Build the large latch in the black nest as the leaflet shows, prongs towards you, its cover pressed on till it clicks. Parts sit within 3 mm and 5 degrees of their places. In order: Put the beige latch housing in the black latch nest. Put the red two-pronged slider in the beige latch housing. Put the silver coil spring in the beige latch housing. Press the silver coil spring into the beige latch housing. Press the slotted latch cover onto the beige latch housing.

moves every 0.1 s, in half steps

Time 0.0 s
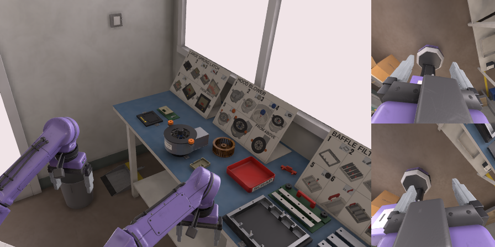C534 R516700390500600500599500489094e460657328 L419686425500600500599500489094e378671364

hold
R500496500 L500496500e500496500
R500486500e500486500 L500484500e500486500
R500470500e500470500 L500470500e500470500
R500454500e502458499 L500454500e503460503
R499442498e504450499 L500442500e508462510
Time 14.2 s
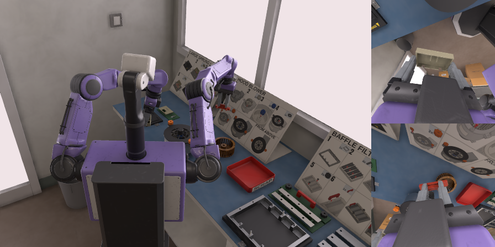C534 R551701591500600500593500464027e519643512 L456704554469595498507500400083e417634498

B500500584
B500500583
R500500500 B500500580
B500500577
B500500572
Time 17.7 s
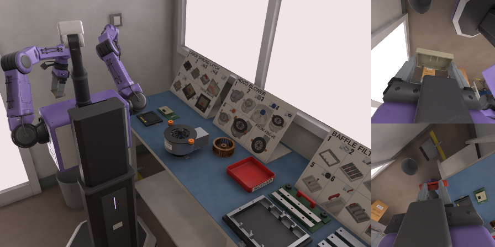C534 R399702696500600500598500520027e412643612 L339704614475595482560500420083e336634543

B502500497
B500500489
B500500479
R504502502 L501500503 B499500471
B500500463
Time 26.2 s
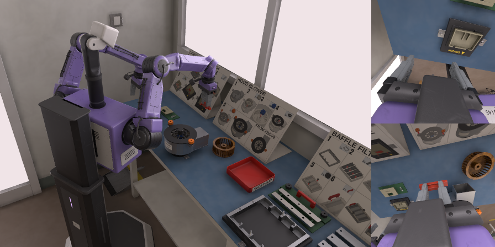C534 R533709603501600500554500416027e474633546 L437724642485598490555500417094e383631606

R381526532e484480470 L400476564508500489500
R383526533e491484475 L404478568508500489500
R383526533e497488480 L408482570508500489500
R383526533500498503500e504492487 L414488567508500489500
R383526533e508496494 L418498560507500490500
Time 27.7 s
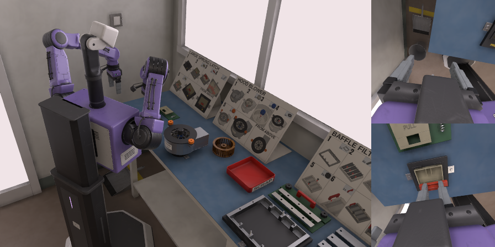C534 R459731625500600500555500417027e475639553 L405723663500600500555500417094e353631608

R489536503
hold
R501504499
R501500499
hold
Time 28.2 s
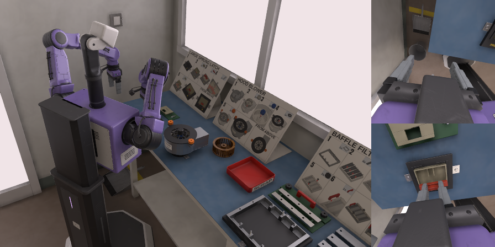C534 R457738626500600500555500417027e476641555 L405723663500600500555500417094e353631608

hold
R501502501
R501506501
R501510501
R501512501
R501514501
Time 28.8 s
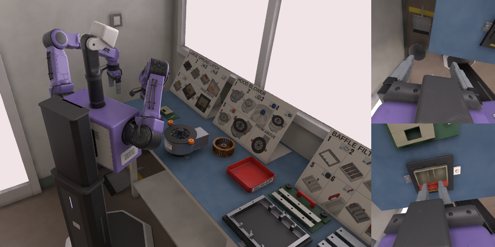C534 R457739626500600500555500417027e476642556 L405723663500600500555500417094e353631608

R500514500e507510510
R500514500e511510508
R500512500e514510508
R500512500e511510508
R500512500
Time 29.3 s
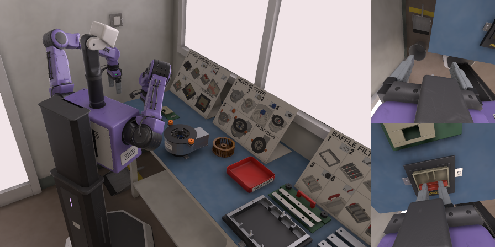C534 R457743626500600500555500417027e478644557 L405723663500600500555500417094e353631608

hold
R500500500
hold
hold
hold
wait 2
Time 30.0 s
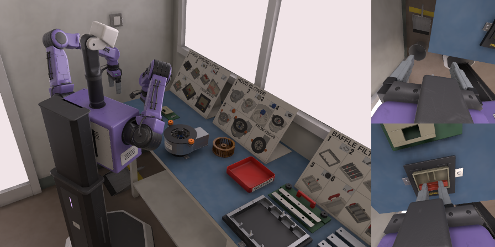C534 R457743626500600500555500417027e478644557 L405723663500600500555500417094e353631608

R500500500500500500511
hold
hold
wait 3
R510476501
R524454504
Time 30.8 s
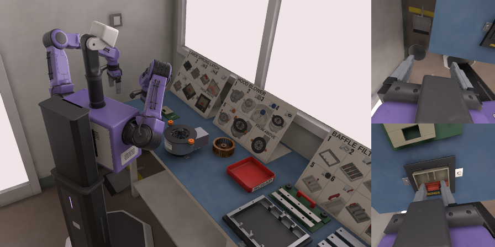C534 R458742626500600500555500417038e478644557 L405723663500600500555500417094e353631608

R557444511500498500500
R586456518
R609476523497498500500
R615494526497498500500
R609512523499498499500
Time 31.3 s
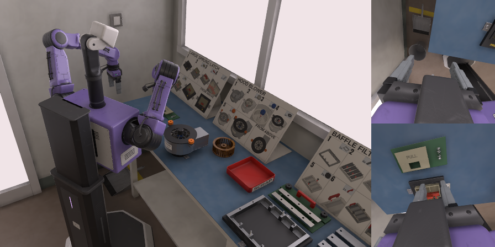C534 R477733630499600499556500417038e488644555 L405722663500600500555500417094e353631608

R595524521501498499500
R568532514501498499500e535530513
R540536508e523526511
R517526503e511516508
R506514500
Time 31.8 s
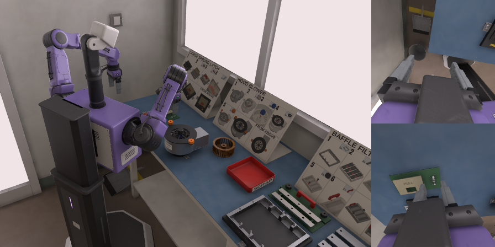C534 R492740633500600499557500418038e495650557 L405723663500600500555500417094e353631608

hold
R500500500
hold
hold
R500512500500500500486
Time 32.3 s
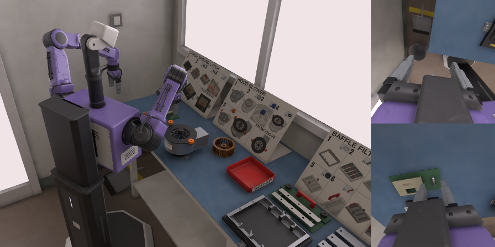C534 R492740633500600500557500418037e495650557 L405723663500600500555500417094e353631608

R501524499
R501532499
R501532499
R501528499
R501520499
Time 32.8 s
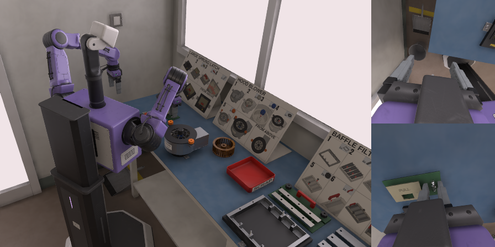C534 R492747633500600500558500418024e495653559 L405723663500600500555500417094e353631608

R500510500
hold
hold
hold
R500500500500498500484
hold
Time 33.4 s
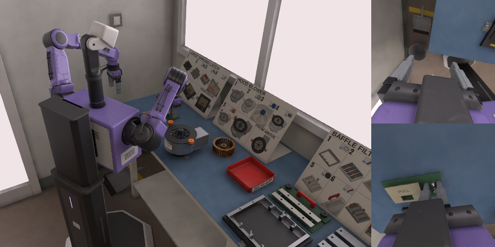C534 R492748633500600500558500419009e495653559 L405723663500600500555500417094e353631608

hold
hold
hold
R500500500500500500497
R500500500500500500505
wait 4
R496474499
R489446497
R463424495500502500500
R438426489500504500500
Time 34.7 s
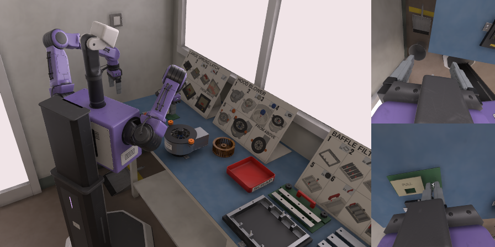C534 R490740633500600500558500418009e494649557 L405723663500600500555500417094e353631608

R411446488e462464485
R397472485500502500500e456474493
R395498486500504500500e453484502
R405516485
R432526489
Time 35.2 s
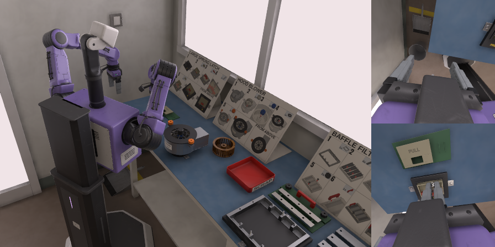C534 R468734630501600500555500417009e483643556 L405722663500600500555500417094e353631608

R460530495
R484524499
R496514499
R499504499
R499500499500502500500
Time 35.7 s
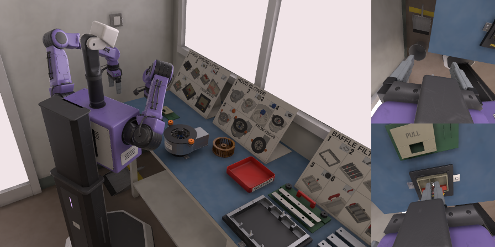C534 R462739629500600500555500417009e480644557 L405723663500600500555500417094e353631608

hold
hold
hold
R501502501
R501506501
R500510500
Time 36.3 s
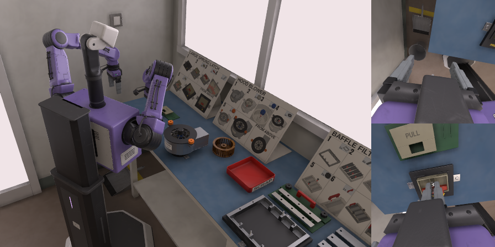C534 R462739629500600500555500416009e480644558 L405722663500600500555500417094e353631608

R500512500501500501500
R500514500
R500514500
R500512500
R500512500
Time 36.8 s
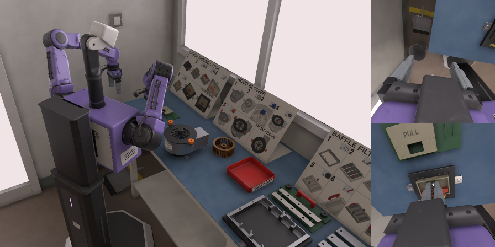C534 R462742629500600501555501416009e480645558 L405723663500600500555500417094e353631608

R500512500
R500512500
R500510500
hold
R500500500
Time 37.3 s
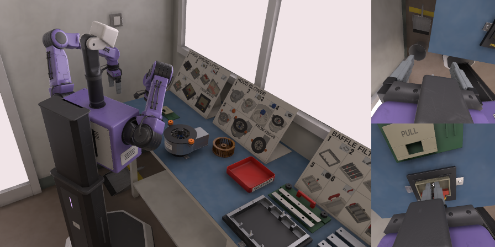C534 R462744629500600501555501416009e480646559 L405722662500600500555500417094e353631608

hold
hold
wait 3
R500500500500500500511
hold
hold
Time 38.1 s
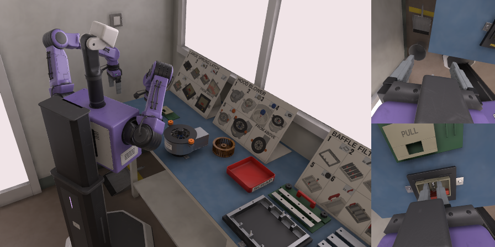C534 R462744629500600501555501416020e480646559 L405723663500600500555500417094e353631608

hold
hold
R500490500
R500480500
R500466500
R499460499
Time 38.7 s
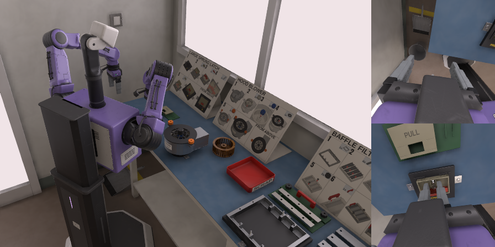C534 R462740629500600501555501416020e480645558 L405723663500600500555500417094e353631608

R500464500
R501474499
hold
hold
R500500500
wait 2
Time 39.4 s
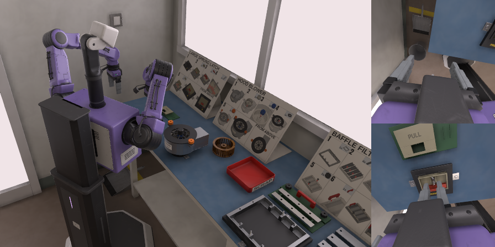C534 R462736629500600501555501416020e480643556 L405723663500600500555500417094e353631608

R513492513500500500540
R530486530500498500540
R553484552500498500540
R568490567499498499534
R573500572499498499500
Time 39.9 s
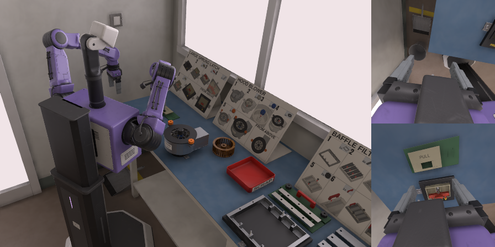C534 R472733639500600500556500417094e482648560 L405722663500600500555500417094e353631608

R567510566
R548522548
R528528528501498499500
R511524511
R504512504
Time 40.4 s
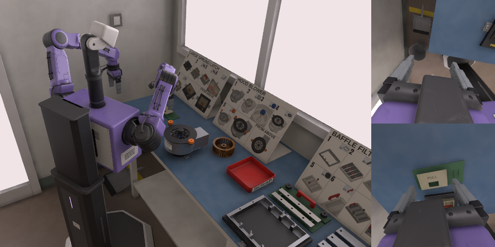C534 R481738647500600499557499418094e485660567 L405723663500600500555500417094e353631608

hold
hold
hold
R500512500
R500524500
R500534500e510516504
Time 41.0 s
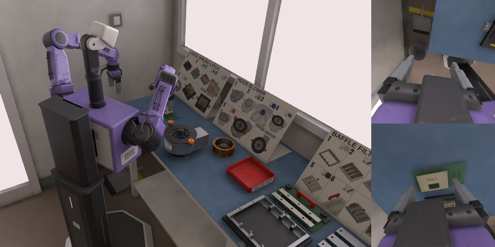C534 R481741648501600500557499418094e485661568 L405723663500600500555500417094e353631608

R501534501e509516503
R503528500
R501522499
R499512499
hold
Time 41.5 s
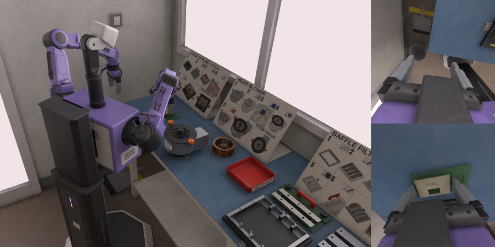C534 R481746648501600500557499418094e486663569 L405723663500600500555500417094e353631608

hold
hold
R500500500501500501479
hold
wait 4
R497476497
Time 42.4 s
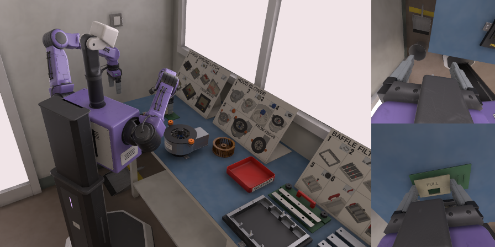C534 R481746648500600500557500418083e486663568 L405723663500600500555500417094e353631608

R491454492
R474434475500502500500
R454434455
R437450438499502499500
R427472431499502499500
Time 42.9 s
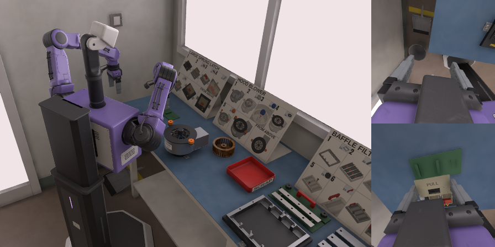C534 R474734641501600501556501417083e483651562 L405723663500600500555500417094e353631608

R429496430e480450463
R437510438499502501500
R456524456499502501500
R474528475
R486522489
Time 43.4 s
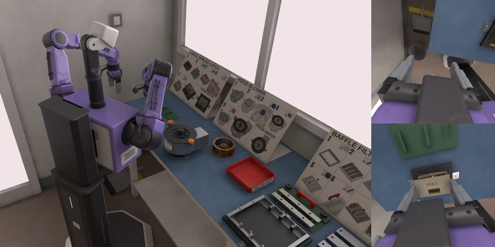C534 R461736629501600501555500416083e479643556 L405722662500600500555500417094e353631608

R494512494
R499504499
hold
hold
R500502500
R500506500
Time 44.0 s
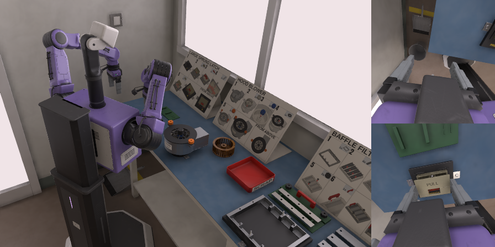C534 R460738628501600500555500416083e479643557 L405723663500600500555500417094e353631608

R500510500499502501500
R501512499
R501514499
R500514500
R500514500
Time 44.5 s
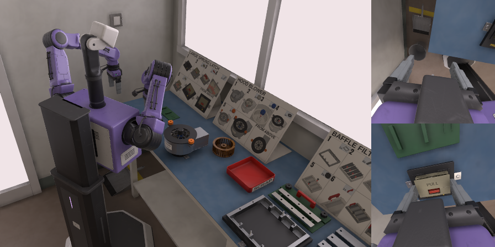C534 R460741628500600500554500416083e479644558 L405723663500600500555500417094e353631608

R500512500
R500512500
R500512500
R500512500
R500516500
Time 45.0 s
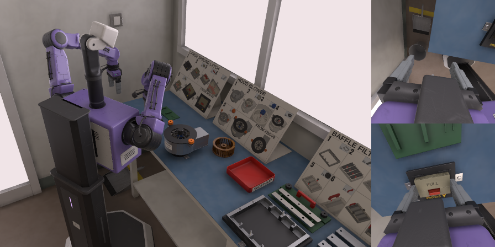C534 R460743628500600500554500416083e478645559 L405722662500600500555500417094e353631608

R500522500
R500526500
R501530499
R501502504
R501502501
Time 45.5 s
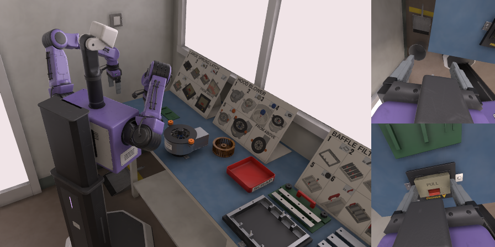C534 R460743628500600500554500416083e478646559 L405722662500600500555500417094e353631608

hold
hold
hold
hold
R499502499500500500511
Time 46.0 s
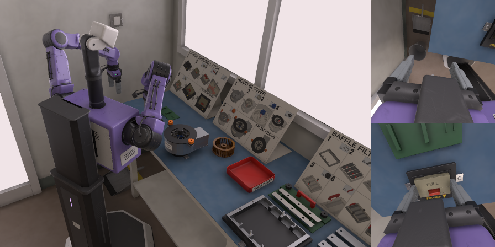C534 R460743629500600500554500416083e478645559 L405722663500600500555500417094e353631608

hold
R499500499
R500486497
R500470497
R499442496
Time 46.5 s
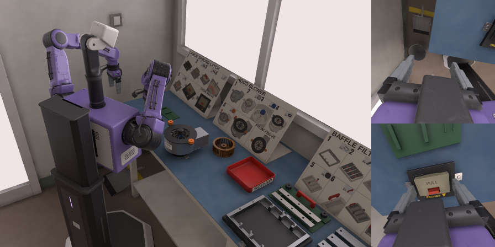C534 R460742628500600500554500416094e478644557 L405723663500600500555500417094e353631608

R494416492
R487398479
R477394463
R471404455e498456445
R470418456
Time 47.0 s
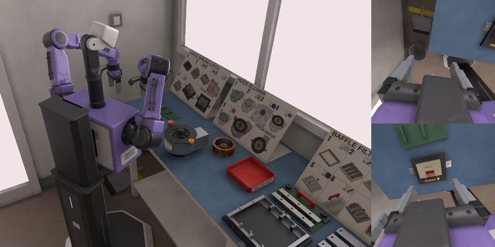C534 R457719623500600501554501416094e477634547 L405722663500600500555500417094e353631608

R479442468
R487464479
R493482490
hold
hold
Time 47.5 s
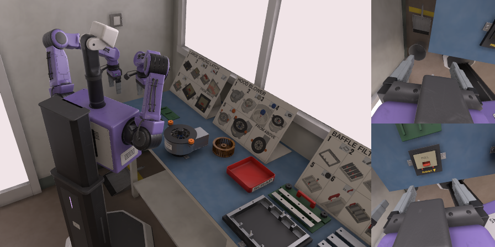C534 R453711618500600500554500416094e476631541 L405723663500600500555500417094e353631608

hold
hold
hold
hold
hold
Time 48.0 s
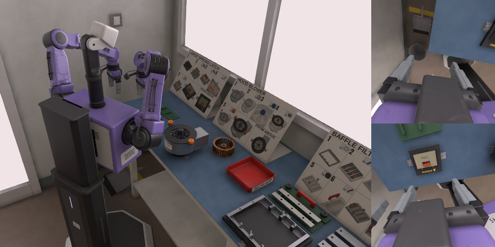C534 R453711618500600500554500416094e476631541 L405723663500600500555500417094e353631608

hold
hold
hold
hold
hold
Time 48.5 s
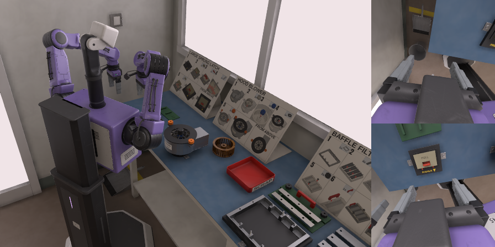C534 R453711618500600500554500416094e476631541 L405722663500600500555500417094e353631608

done
